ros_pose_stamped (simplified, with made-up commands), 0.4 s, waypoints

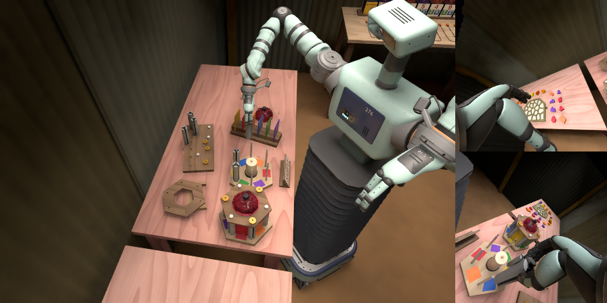R 335 -301 1150, 0 0 -100, 60 80 0, 22, tips 13 22 104, 21 56 105, 5 57 105. L 422 342 1529, 0 0 -100, -100 0 0, 81, tips 13 10 103, 18 -89 104, 3 -90 105. Base. Camera 791 481 1987, -27 -60 -76, -90 44 -3
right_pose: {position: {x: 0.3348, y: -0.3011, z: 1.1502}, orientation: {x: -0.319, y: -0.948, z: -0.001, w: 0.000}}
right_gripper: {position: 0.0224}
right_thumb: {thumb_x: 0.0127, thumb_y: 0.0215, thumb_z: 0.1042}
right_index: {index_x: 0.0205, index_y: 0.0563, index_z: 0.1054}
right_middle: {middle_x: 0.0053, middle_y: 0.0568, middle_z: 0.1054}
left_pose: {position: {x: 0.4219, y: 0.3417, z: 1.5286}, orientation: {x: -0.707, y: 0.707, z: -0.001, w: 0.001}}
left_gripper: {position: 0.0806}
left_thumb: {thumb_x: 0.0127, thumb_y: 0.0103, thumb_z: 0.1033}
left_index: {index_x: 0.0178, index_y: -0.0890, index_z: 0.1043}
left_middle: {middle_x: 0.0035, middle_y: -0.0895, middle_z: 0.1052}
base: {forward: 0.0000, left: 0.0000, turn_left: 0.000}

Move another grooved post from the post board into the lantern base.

right_pose: {position: {x: 0.3252, y: -0.2919, z: 1.1316}, orientation: {x: -0.251, y: -0.968, z: 0.000, w: 0.004}}
right_gripper: {position: 0.0079}
right_thumb: {thumb_x: 0.0143, thumb_y: 0.0386, thumb_z: 0.0993}
right_index: {index_x: 0.0191, index_y: 0.0477, index_z: 0.1032}
right_middle: {middle_x: 0.0051, middle_y: 0.0479, middle_z: 0.1024}
left_pose: {position: {x: 0.4221, y: 0.3418, z: 1.5286}, orientation: {x: -0.707, y: 0.707, z: -0.001, w: 0.001}}
base: {forward: -0.0001, left: 0.0001, turn_left: 0.000}
